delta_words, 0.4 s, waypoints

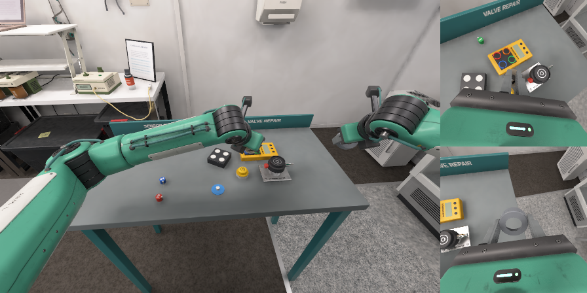R 399 359 465, 17 75 63, 98 -21 -2, 59. L 104 396 484, 39 74 54, 81 0 -59, 9. Camera 510, 0 64 77, 100 0 0

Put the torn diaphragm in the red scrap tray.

R right 1 close 10 L left 151 down 5 away 42 ccw 11 close 3
